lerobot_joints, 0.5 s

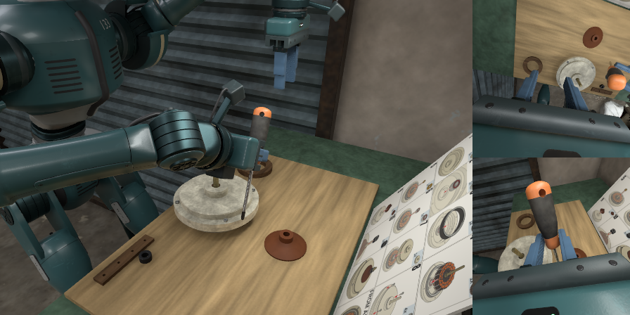R joints 80 37 -82 91 -55 44 -56, 515 9 1027, 7 87 -48, 100 -3 9, 27. L joints 131 32 -121 86 -56 86 45, 494 182 1114, 0 0 -100, 3 -100 0, 48. Torso joints 384. Base. Camera 759 -464 1318, -44 75 -49, 86 51 0
{"right_j1.pos": 80.5, "right_j2.pos": 37.2, "right_j3.pos": -82.2, "right_j4.pos": 91.1, "right_j5.pos": -55.0, "right_j6.pos": 43.9, "right_j7.pos": -56.3, "right_grip.pos": 25, "left_j1.pos": 130.6, "left_j2.pos": 31.7, "left_j3.pos": -121.1, "left_j4.pos": 85.8, "left_j5.pos": -56.1, "left_j6.pos": 86.4, "left_j7.pos": 45.1, "left_grip.pos": 44, "t1.pos": 383.7, "forward.pos": 0.0, "left.pos": 0.0, "turn_left.pos": 0.0}

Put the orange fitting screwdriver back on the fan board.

{"right_j1.pos": 97.8, "right_j2.pos": 26.2, "right_j3.pos": -98.4, "right_j4.pos": 72.1, "right_j5.pos": -71.2, "right_j6.pos": 62.3, "right_j7.pos": -49.4, "right_grip.pos": 1, "left_j1.pos": 125.4, "left_j2.pos": 43.0, "left_j3.pos": -122.3, "left_j4.pos": 88.6, "left_j5.pos": -64.8, "left_j6.pos": 84.8, "left_j7.pos": 18.3, "left_grip.pos": 44, "t1.pos": 384.6, "forward.pos": 0.0, "left.pos": 0.0, "turn_left.pos": 0.0}
